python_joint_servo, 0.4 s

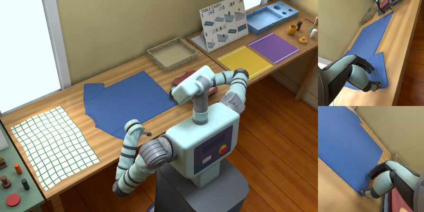R joints 55 72 -57 131 62 -89 104, 466 -215 36, 1 0 -100, 100 0 1, 35, tips 13 15 104, 18 63 105, 4 63 105. L joints 19 26 -19 144 69 -127 62, 371 137 37, -1 1 -100, -88 48 2, 35, tips 13 -16 105, 18 -63 106, 4 -63 105. Torso joints 190. Base. Camera -559 774 1491, 52 -44 -73, -60 -80 6
right.servo_j([0.965, 1.248, -1.002, 2.291, 1.083, -1.546, 1.807])
right.gripper.move(0.035)
right.move_thumb(0.013, 0.015, 0.104)
right.move_index(0.018, 0.063, 0.105)
right.move_middle(0.004, 0.063, 0.105)
left.servo_j([0.331, 0.450, -0.328, 2.510, 1.207, -2.208, 1.081])
left.gripper.move(0.035)
left.move_thumb(0.013, -0.016, 0.105)
left.move_index(0.018, -0.063, 0.106)
left.move_middle(0.004, -0.063, 0.105)
torso.move(0.190)
base.move(0.000, 0.000, 0.000)

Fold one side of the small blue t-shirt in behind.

right.servo_j([0.949, 1.255, -1.004, 2.288, 1.064, -1.527, 1.798])
right.move_middle(0.004, 0.064, 0.105)
left.servo_j([0.307, 0.441, -0.342, 2.505, 1.159, -2.151, 1.015])
left.move_thumb(0.013, -0.015, 0.105)
left.move_index(0.018, -0.063, 0.105)
